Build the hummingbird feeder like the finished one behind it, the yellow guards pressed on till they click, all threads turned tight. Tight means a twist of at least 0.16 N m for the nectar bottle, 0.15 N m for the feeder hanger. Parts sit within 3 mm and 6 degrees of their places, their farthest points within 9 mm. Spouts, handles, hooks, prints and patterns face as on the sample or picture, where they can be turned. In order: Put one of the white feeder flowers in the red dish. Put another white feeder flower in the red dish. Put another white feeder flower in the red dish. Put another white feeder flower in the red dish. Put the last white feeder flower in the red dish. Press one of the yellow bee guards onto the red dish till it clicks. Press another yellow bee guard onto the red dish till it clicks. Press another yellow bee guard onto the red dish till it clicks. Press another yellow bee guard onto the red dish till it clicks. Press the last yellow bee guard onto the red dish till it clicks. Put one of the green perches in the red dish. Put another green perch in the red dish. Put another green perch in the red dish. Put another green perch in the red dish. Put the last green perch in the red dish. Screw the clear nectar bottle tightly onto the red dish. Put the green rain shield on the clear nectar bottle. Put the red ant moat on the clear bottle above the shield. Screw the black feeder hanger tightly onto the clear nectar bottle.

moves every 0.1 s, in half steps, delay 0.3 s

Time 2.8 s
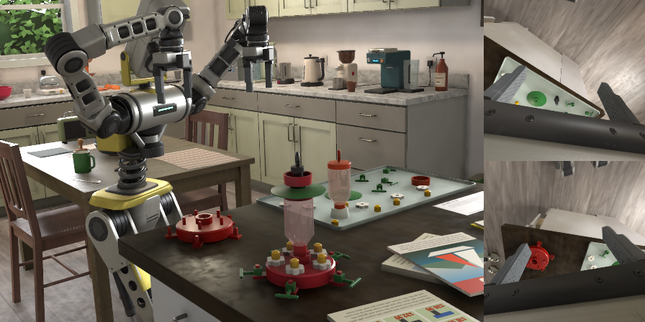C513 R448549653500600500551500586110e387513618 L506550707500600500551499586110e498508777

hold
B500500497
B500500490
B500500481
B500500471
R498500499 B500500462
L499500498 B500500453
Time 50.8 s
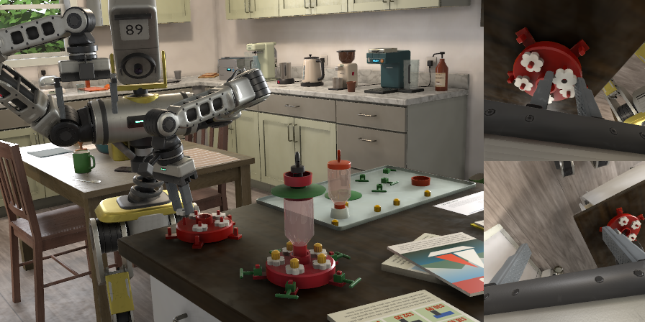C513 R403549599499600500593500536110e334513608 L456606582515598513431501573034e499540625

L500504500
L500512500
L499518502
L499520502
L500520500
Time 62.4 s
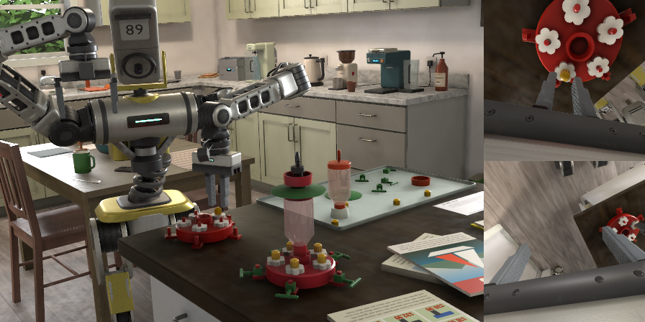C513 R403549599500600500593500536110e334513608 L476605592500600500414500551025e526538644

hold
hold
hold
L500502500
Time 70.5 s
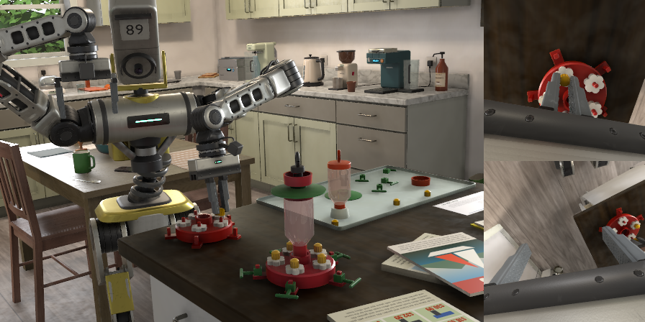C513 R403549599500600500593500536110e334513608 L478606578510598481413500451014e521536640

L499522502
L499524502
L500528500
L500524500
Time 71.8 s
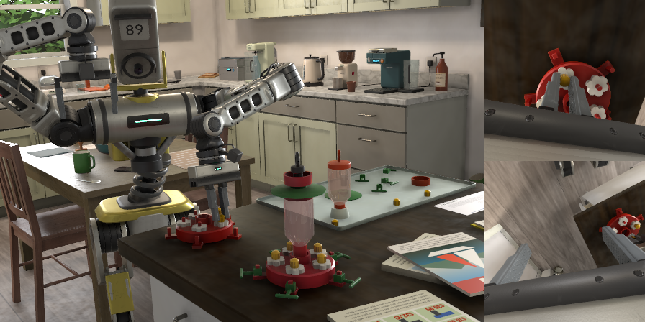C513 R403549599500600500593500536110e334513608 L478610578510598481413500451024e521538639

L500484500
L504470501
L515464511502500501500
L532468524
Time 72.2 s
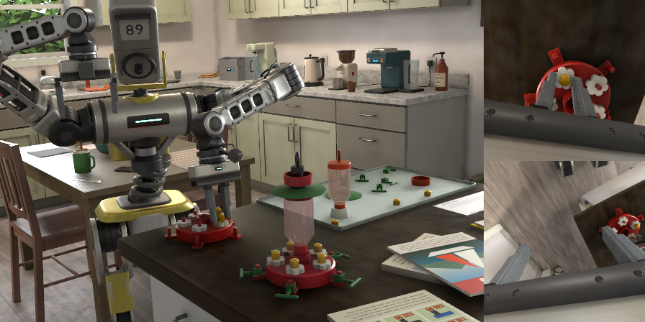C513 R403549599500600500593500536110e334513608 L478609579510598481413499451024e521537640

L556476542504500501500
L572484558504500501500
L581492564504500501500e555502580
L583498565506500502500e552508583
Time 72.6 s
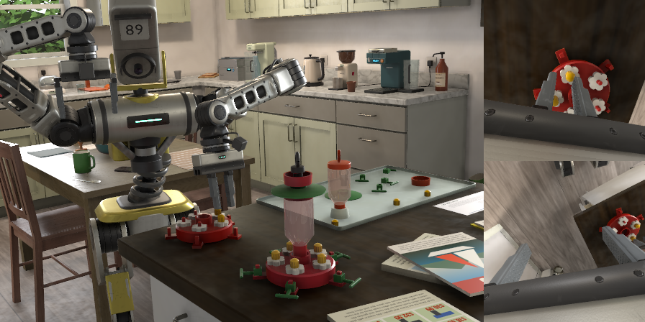C513 R403549599500600500593500536110e334513608 L483602582509598482413500451024e527535647

L581502564505500504500e547516585
L581504562505500504500
L583506563
L583506563504500501500
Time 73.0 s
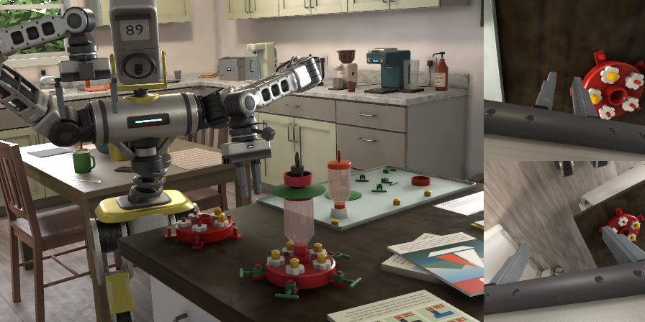C513 R403549599500600500593500536110e334513608 L501600596508599485413500451024e539537666

L583508563506500502500
L584508561506500502500
L587508558
L588508554504500501500
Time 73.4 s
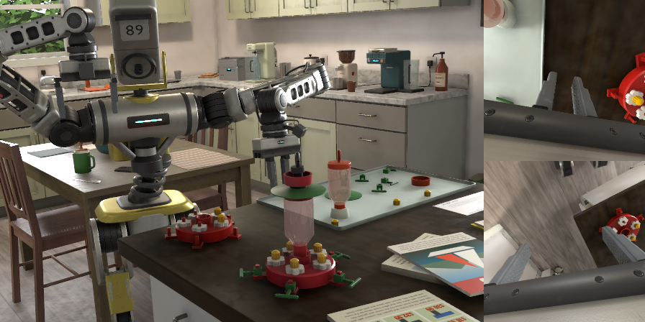C513 R403549599500600500593500536110e334513608 L519602610505599488413499451024e546545685

L591508551506500502500
L592508547506500502500
L594508541504500501500e496514534
L599506532504500501500
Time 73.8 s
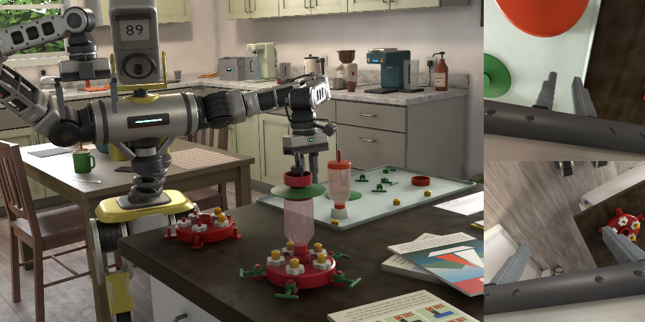C513 R403549599500600500593500536110e334513608 L538604623504600491413499452024e547553701

L601506518504500499500
L603508506506500500500
L602508489506500502500
L599512476504500501500
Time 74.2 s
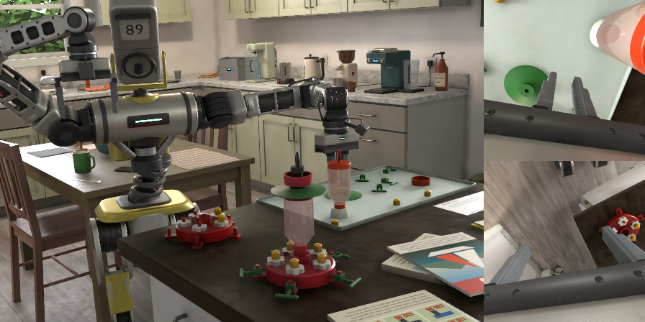C513 R403549599500600500593500537110e334513608 L560605631502600495413499451024e547555705

L590522471504500499500
L577530473
L550534482502500501500
L524532489
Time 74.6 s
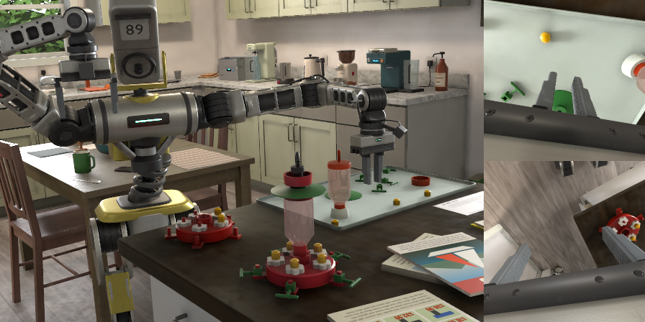C513 R403549599500600500593500536110e334513608 L582607629500600498413499451024e547552691

L508520494
hold
hold
hold
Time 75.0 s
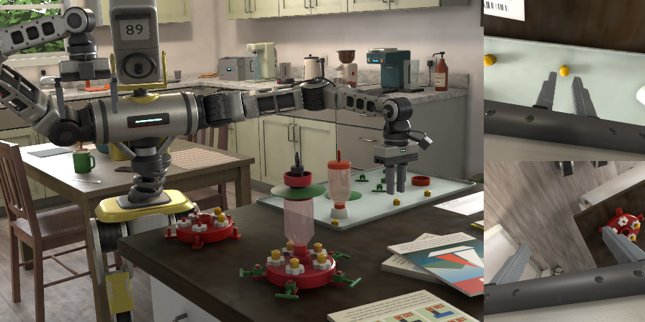C513 R403549599500600500593500536110e334513608 L591614626499600500413499451024e547553683

hold
hold
L499500498
hold
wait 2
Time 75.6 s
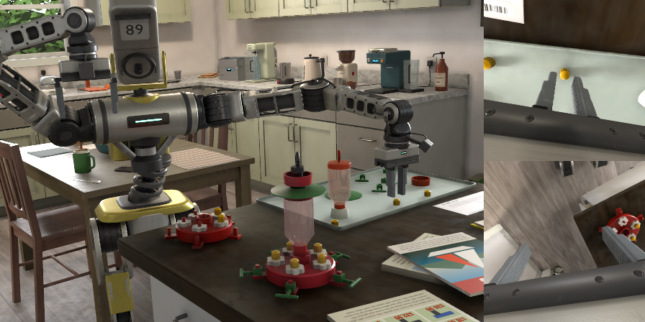C513 R403549599500600500593500536110e334513608 L591614626500600500413500451024e547553683

L502512501
L502522501501500498500
L500526500
L500524500
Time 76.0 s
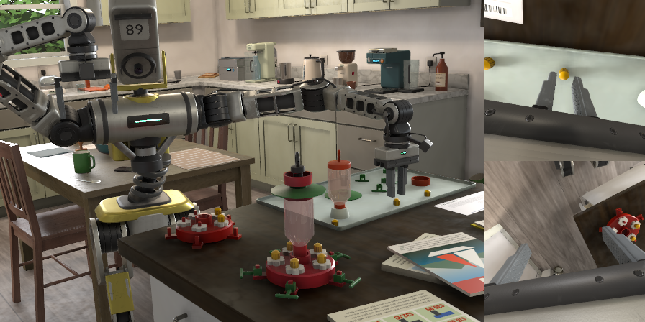C513 R403549599500600500593500536110e334513608 L591615625500600500413500451024e547554682

L500514500
L500504500
hold
L500500500500500500482
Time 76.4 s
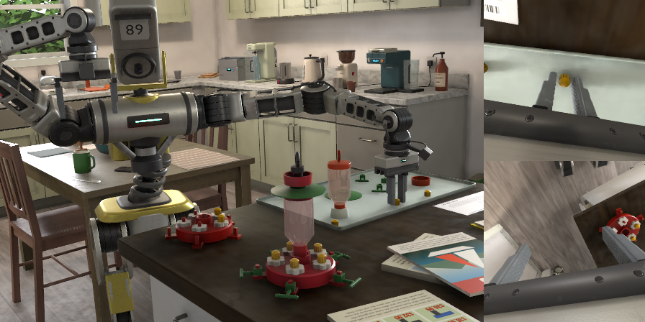C513 R403549599500600500593500536110e334513608 L591620625500600500413500451024e547555682

L500500500
hold
hold
hold
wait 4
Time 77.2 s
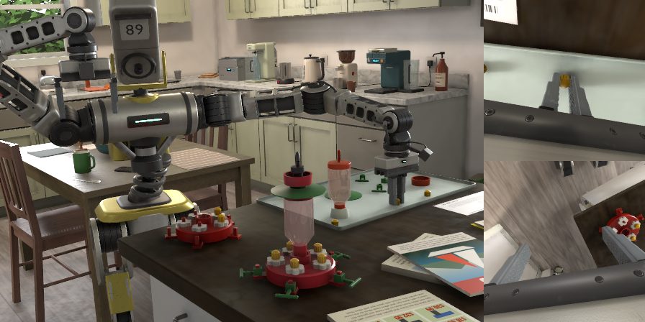C513 R403549599500600500593500536110e334513608 L591620625500600500413500451014e547555682

hold
L500484500e498486499
L498464499
L488440498
L477422499
L456418499
L434424497
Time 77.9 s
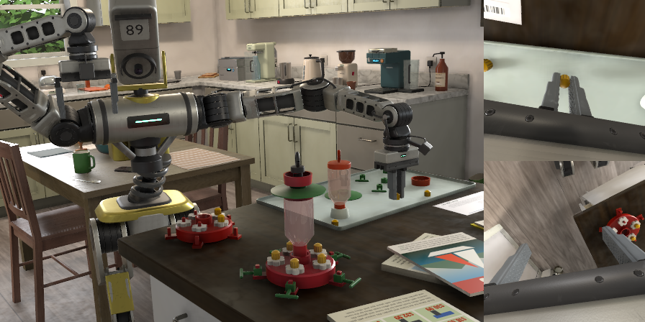C513 R403549599500600500593500536110e334513608 L590613625501600500413500451014e547552683

L418442496
L406460494
L397476494501500502500
L395488493
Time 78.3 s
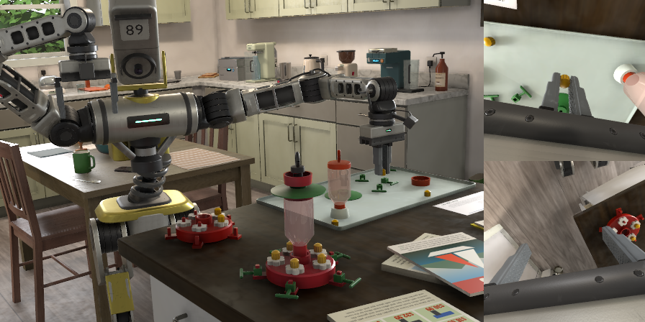C513 R403549599500600500593500536110e334513608 L577596625501600500413501451014e547547691

L394496493e498494512
L392500490e498488501
L393500488
L394502484
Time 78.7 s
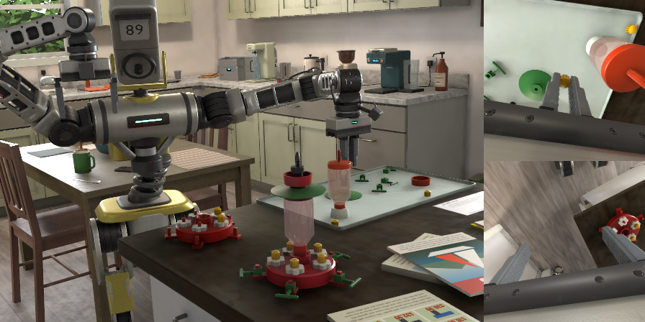C513 R403549599499600500593500536110e334513608 L555593623501600500413501451014e547547695

L395502481
L396500479
L395500474e488468450
L396500470e483462440
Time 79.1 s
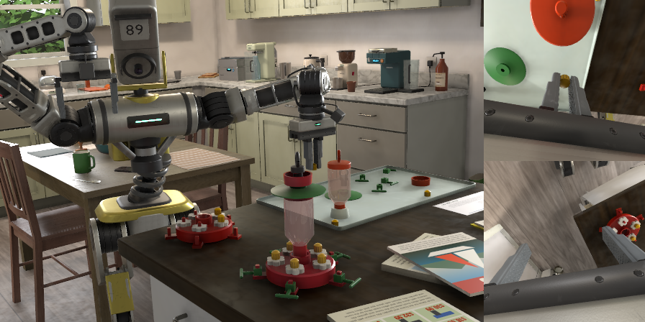C513 R403549599499600500593500536110e334513608 L531593620501600500413501451014e546544690

L399500467e478464435
L402500466e472468429
L403500462e465470422
L403500460e457470420
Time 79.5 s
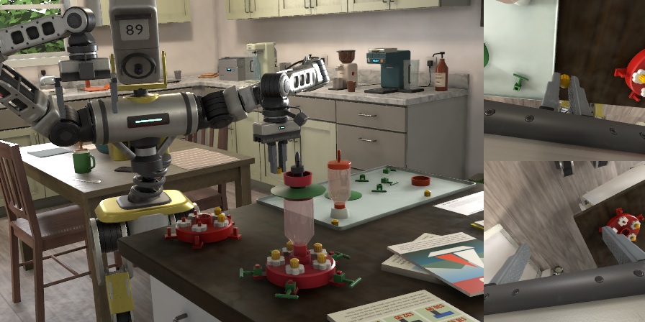C513 R403549599499600500593500536110e334513608 L509593614501600500413501451014e542536678

L404504458
L405508456
L405514456
L408522457
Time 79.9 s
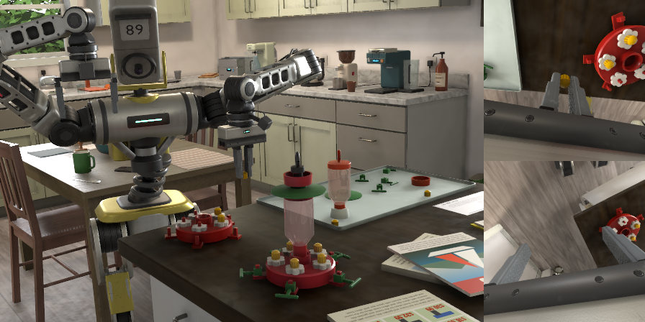C513 R403549599499600500593500536110e334513608 L487593605501600501413501451014e533530660

L421536463
L438550471
L462548482
L483538493
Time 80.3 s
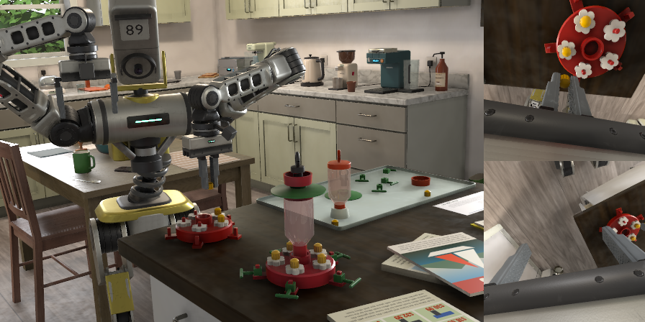C513 R403549599499600500593500536110e334513608 L467598596501600501413501451014e520529643

L496520499
L500506500
hold
hold
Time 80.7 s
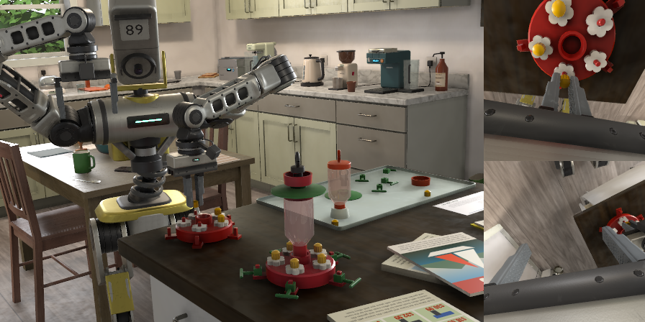C513 R403549599499600500593500536110e334513608 L462607594500600500413500451014e516533638

L502508501
L502518501e499502498
L502524501e497506495
L502524501e499508496
L500526500e499508496
L500526500
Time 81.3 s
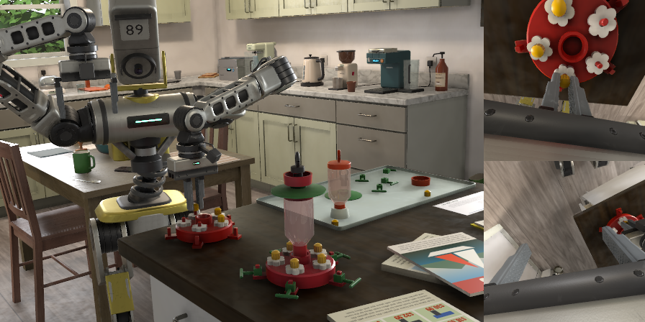C513 R403549599500600500593500536110e334513608 L462609594500600500413500451014e516534637

L500528500
hold
hold
hold
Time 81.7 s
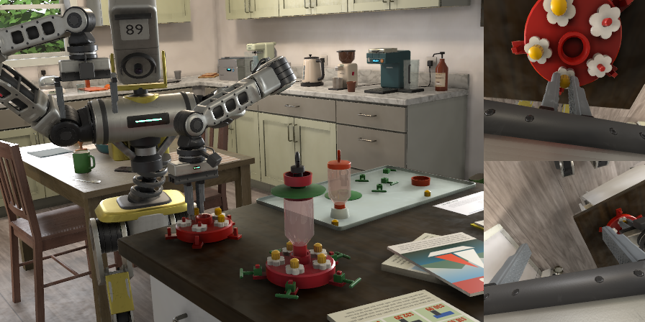C513 R403549599500600500593500537110e334513608 L462611594500600499413500451015e516534637

L502512501
L502504501502500501510
L500502500
L500498500
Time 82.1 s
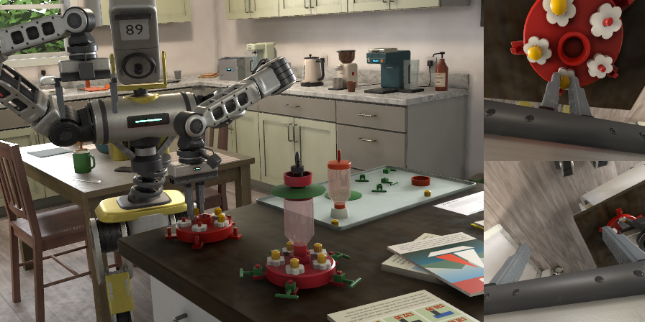C513 R403549599500600500593500536110e334513608 L462611594500600499413500451014e516534637

L500486500
L502472499
L509468499502504501500
L521474500504510499500
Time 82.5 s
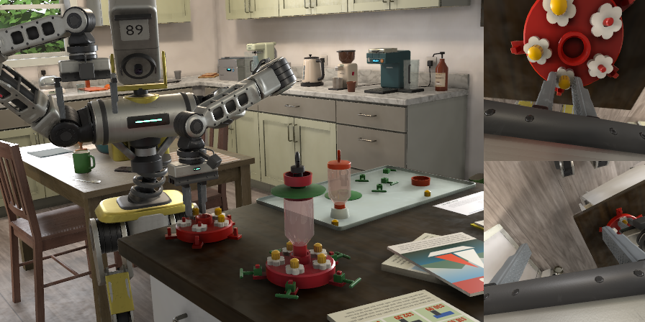C513 R403549599500600500593500536110e334513608 L462610594500600500413500451024e516534637

L544482499507520498500
L564486496509530499500
L574488497511534499500
L578490497511534499500
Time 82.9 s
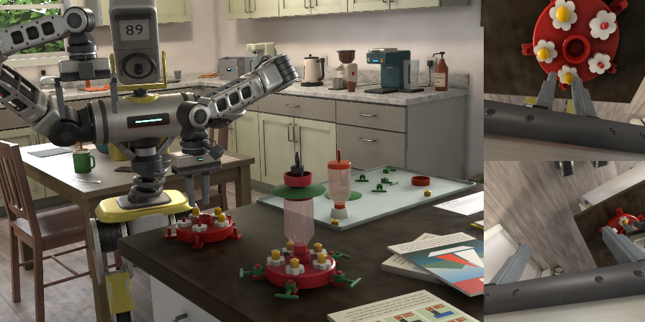C513 R403549599500600500593500536110e334513608 L467604594501600503409502459024e519533640

L578492497511534497500
L578494497511534497500
L578494497511536497500
L579494495511536497500
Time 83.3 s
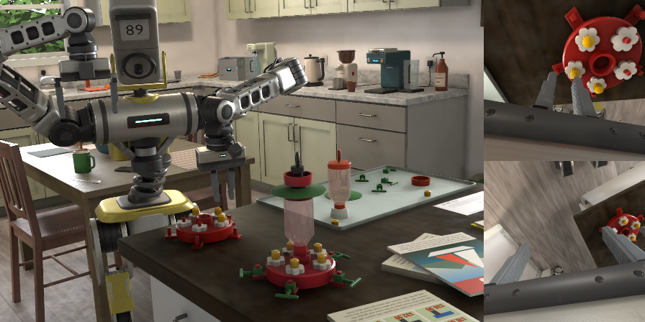C513 R403549599500600500593500536110e334513608 L484602593504599511401505484024e525536644

L579494495511534497500
L578494497511534499500
L578496497511536499500e505502504
L579496495511536497500
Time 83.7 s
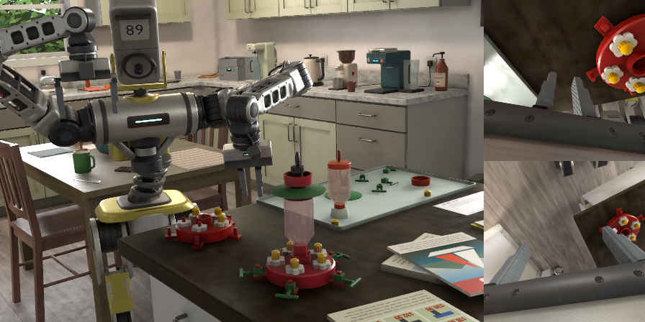C513 R403549599500600500593500536110e334513608 L502601592509598518401507510024e528538647

L579494495511534497500
L581496495511534497500
L581498495511536497500
L579498495511536497500
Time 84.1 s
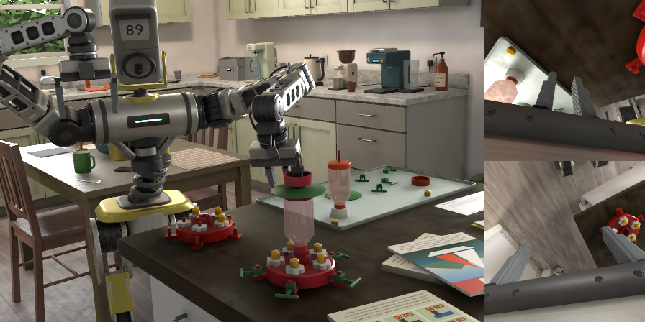C513 R403549599500600500593500536110e334513608 L519599591515596524407506536024e530539648

L580498493511534499500
L575502494511534499500
L560506495509528499500
L541508496505520497500
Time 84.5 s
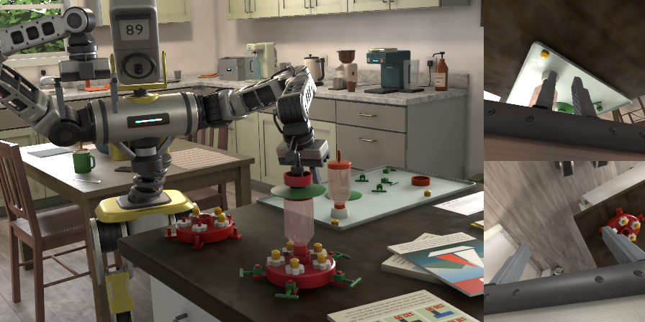C513 R403549599500600500593500536110e334513608 L537599590523594527420502560024e530541647

L521506498502512499500
hold
hold
hold
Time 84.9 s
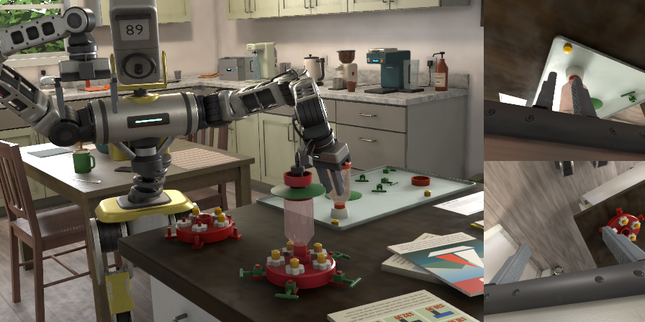C513 R403549599500600500593500536110e334513608 L546600589528592527430499572024e530543646

L500490500
L501482502
L501496504
L503520505
L503550503501498498500
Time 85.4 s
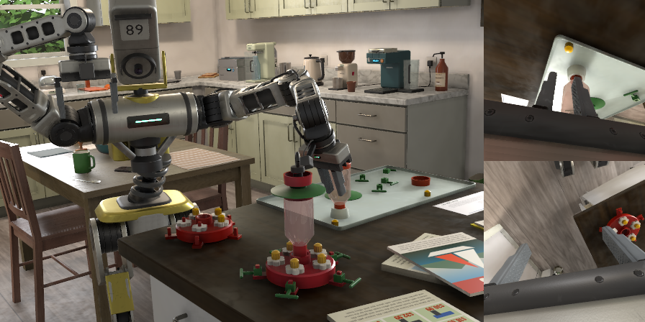C513 R403549599500600500593500536110e334513608 L547599589528592527431500572024e530542647

L502570501
L500572500
L500562500
L500546500e499516496
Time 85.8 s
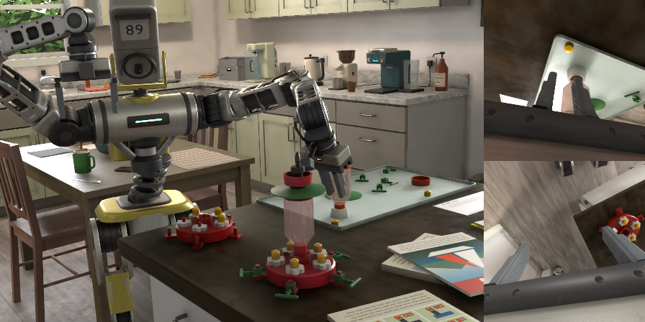C513 R403549599500600500593500536110e334513608 L547606590528592528430500571024e531546646

L500530500e499508498
L500514500e500504500
Le500500500
L500500500
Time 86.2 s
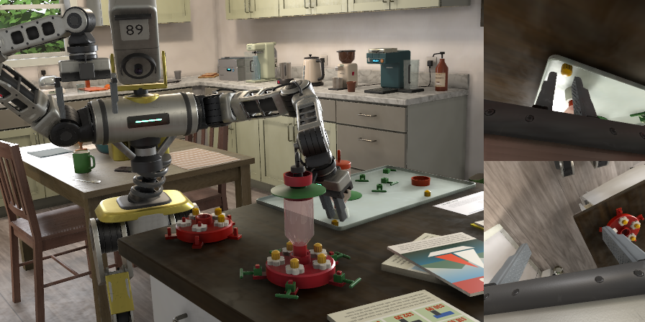C513 R403549599500600500593500536110e334513608 L547618590528592528430500571024e531551645

L500500500498500499482
hold
L500500500500500500500
hold
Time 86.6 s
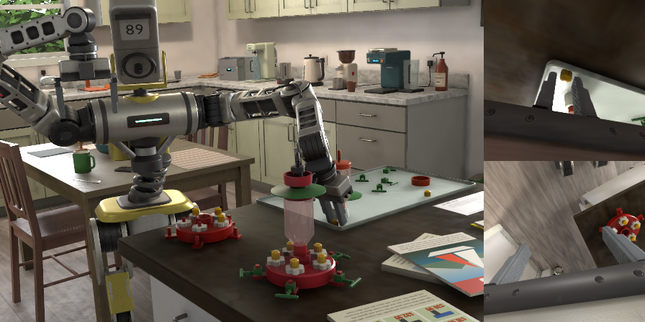C513 R403549599500600500593500536110e334513608 L547619590528592527430500571022e531551645

hold
hold
L496484499
L486468498
L459460492
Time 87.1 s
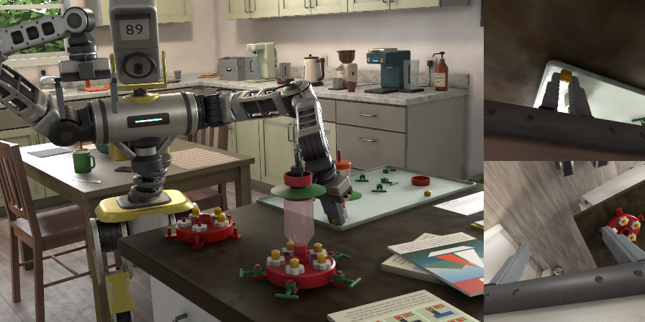C513 R403549599500600500593500536110e334513608 L547619590528592527430501571015e531551645

L431460485
L412464481
L401472480
L398476477
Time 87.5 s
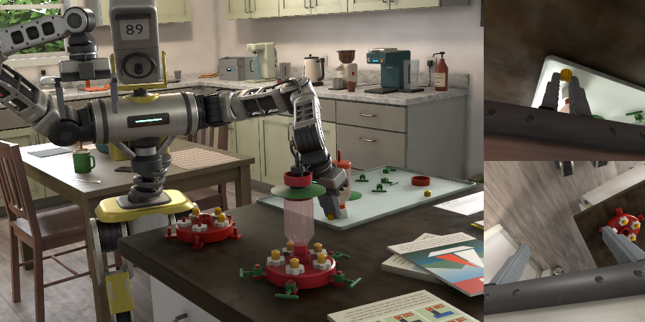C513 R403549599500600500593500536110e334513608 L541612589528592527430501571015e529546644

L398480477
L398482479
L398484479e447488463
L398486479
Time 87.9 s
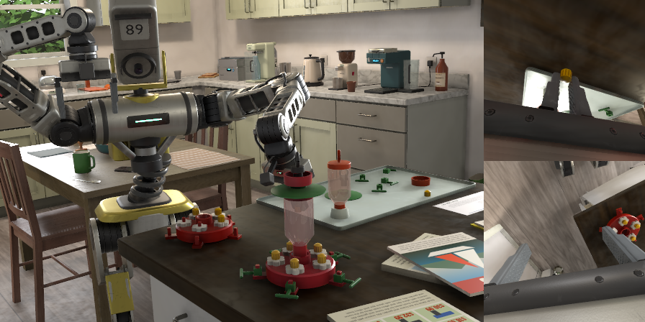C513 R403549599499600500593500536110e334513608 L519606584529592527430501571015e521544637

L398488477
L396492477
L398496479
L401502480
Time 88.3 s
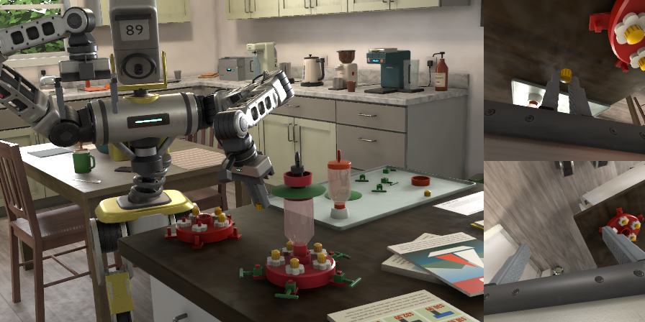C513 R403549599500600500593500536110e334513608 L497603580529592527430501571015e509542629

L412510481
L439518488
L467522492
L489516496
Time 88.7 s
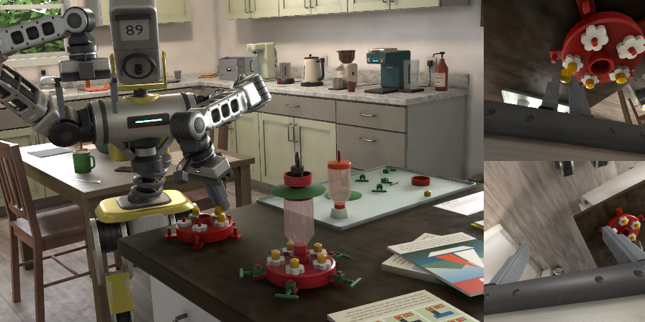C513 R403549599499600500593500536110e334513608 L474602575529592527430501571015e493544622

hold
L500500500
hold
L500502500
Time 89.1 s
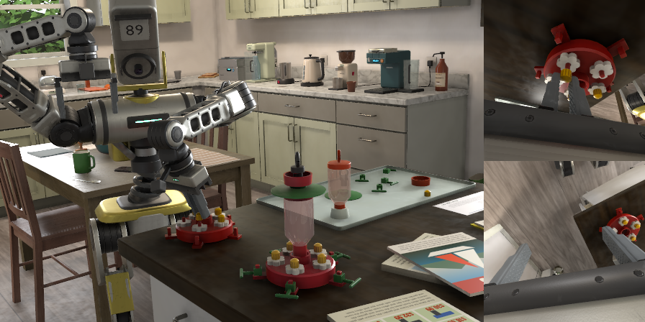C513 R403549599499600500593500536110e334513608 L468606574528592527430501571015e489547620

L500508500
L498516501
L498522501
L500524500
L500522500
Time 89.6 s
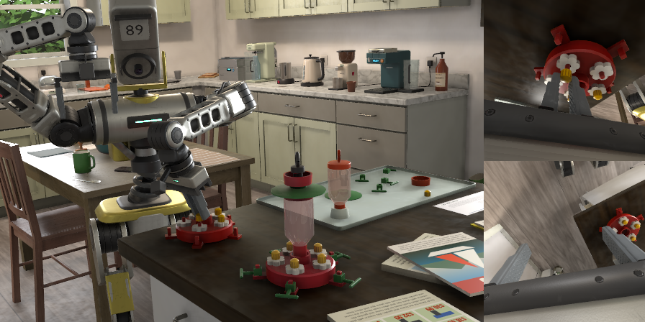C513 R403549599500600500593500536110e334513608 L468607574528592527430501571015e489547620

L500526500
L500528500
L500526500
hold
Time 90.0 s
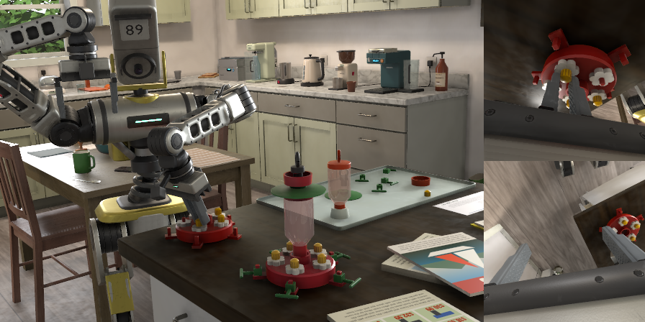C513 R403549599500600500593500537110e334513608 L468610574529592527430501571015e489549620

hold
L500512500
L500504500502502501510
L500502500
L500502500500500500500
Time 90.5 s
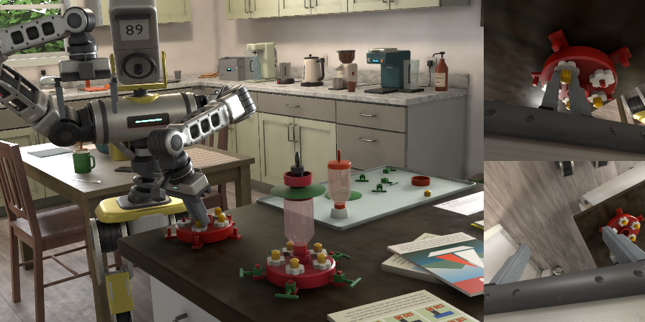C513 R403549599500600500593500536110e334513608 L468610574529592527430501571015e489549620

L502500501
L502498501
L500484500
L502468501
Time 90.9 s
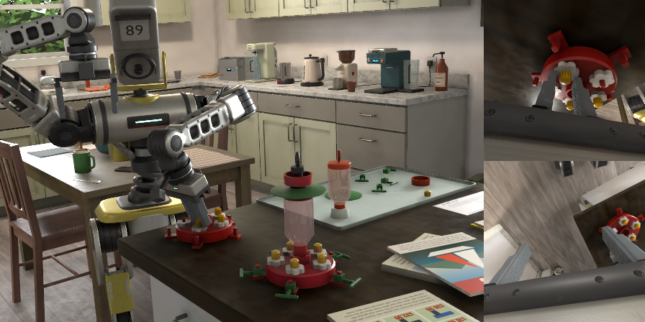C513 R403549599500600500593500536110e334513608 L467610574529592527430501572025e489549620

L514458510499502502500
L528458525499504502500
L551466547499506502500e573458535
L571476563499508502500
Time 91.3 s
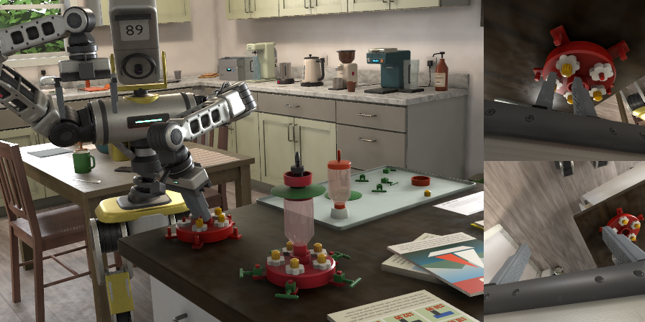C513 R403549599500600500593500536110e334513608 L469604575528592527431500572025e491546621

L581484571499508504500
L580492573499510504500
L580496573499510504500
L583496571499508504500
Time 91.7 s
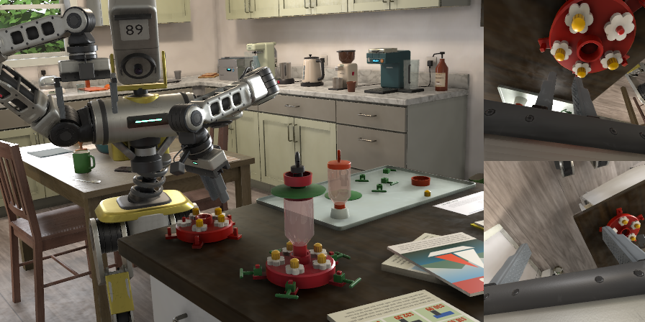C513 R403549599500600500593500536110e334513608 L483599587528593524435500576025e510538631

L583498571499508502500
L583500571499510502500e567498589
L586502568499510502500
L587500564501510504500
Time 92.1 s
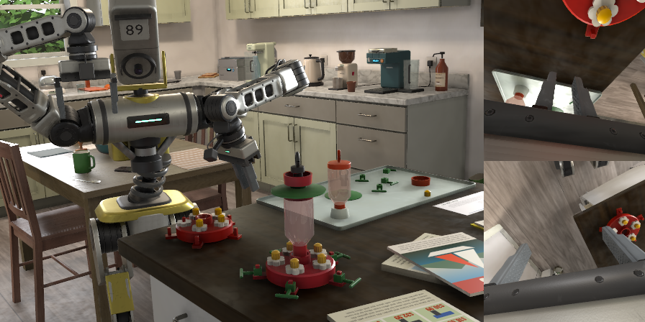C513 R403549599500600500593500536110e334513608 L501598603527594520440500580025e529537649

L591500559501508504500
L592502555499508502500
L595500552499510502500
L599500547499510502500
